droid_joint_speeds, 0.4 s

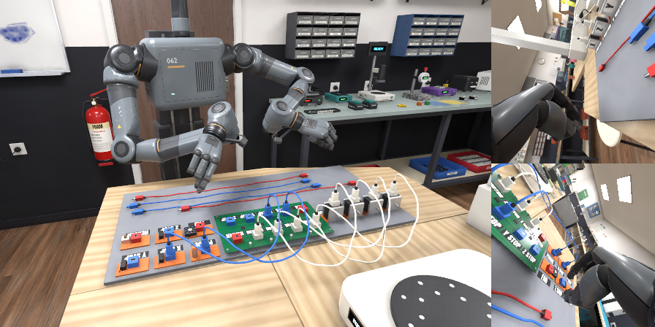R joints 21 13 -47 104 -39 -111 51, 518 -139 97, 7 -54 -84, 88 -36 30, 10, tips 17 28 124, 25 65 124, 6 44 74, -13 40 66. L joints 19 73 -57 129 -6 -106 71, 459 376 92, -3 71 -70, -91 -31 -28, 0, tips 17 -37 123, 24 -55 125, 6 -44 75, -13 -40 67. Torso joints 689. Base. Camera 1139 -344 444, -80 44 -41, 49 87 -1

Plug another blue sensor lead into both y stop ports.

[-0.01, 0.00, -0.25, -0.09, -0.23, 0.03, -0.43, 0.89, 0.000, 0.000, 0.000, 0.000, 0.000, 0.000, 0.000, 0.000, 0.000, 0.000, 0.000, 0.000, 0.00, 0.00, 0.00, 0.00, 0.00, 0.00, 0.00, 1.00, 0.000, 0.000, 0.000, 0.000, 0.000, 0.000, 0.000, 0.000, 0.000, 0.000, 0.000, 0.000, 0.000, 0.000, 0.000, 0.000]
